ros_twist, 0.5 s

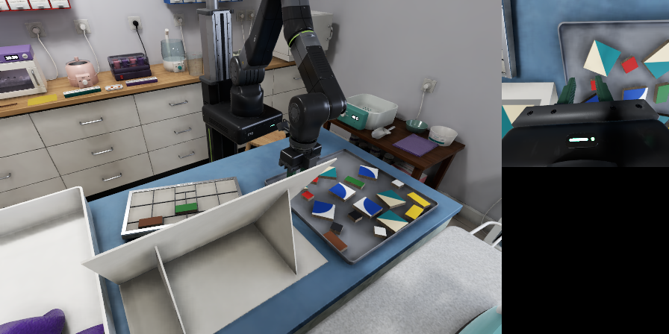R 567 -226 53, -1 0 -100, 5 100 0, 37. Base. Camera 944 -711 541, -62 52 -58, 64 77 1

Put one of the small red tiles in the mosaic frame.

twist: {linear: {x: 0.046, y: 0.040, z: -0.018}, angular: {x: -0.01, y: -0.01, z: 0.08}}
gripper: {position: 0.037}
cmd_vel: {linear: {x: 0.000, y: 0.000}, angular: {z: 0.000}}
